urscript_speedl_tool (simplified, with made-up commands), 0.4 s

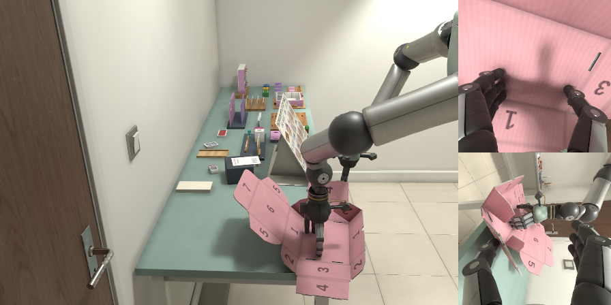R 353 666 1322, -46 17 -87, -8 -99 -14, 120, tips 0 -70 144, 23 68 147, 0 67 147, -23 68 147. L 234 795 1115, 0 100 0, -6 0 -100, 99, tips 0 60 145, 23 -58 146, 0 -57 146, -23 -58 146. Base. Camera 814, -2 40 92, 100 5 0

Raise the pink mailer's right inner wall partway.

right: speedl(in_tool([0.030, 0.108, 0.137, 0.10, 0.14, -0.02]), a=5)
right: rq_move(17)
right: set_thumb([0.000, 0.002, 0.002])
right: set_index([0.000, 0.000, 0.000])
right: set_middle([0.000, 0.000, 0.000])
right: set_ring([0.000, 0.000, 0.000])
left: speedl(in_tool([0.000, 0.000, 0.000, 0.00, 0.00, 0.00]), a=5)
left: rq_move(60)
left: set_thumb([0.000, 0.000, 0.000])
left: set_index([0.000, 0.003, 0.001])
left: set_middle([0.000, 0.000, 0.000])
left: set_ring([0.000, 0.000, 0.000])
set_base([0.000, 0.000, 0.000])
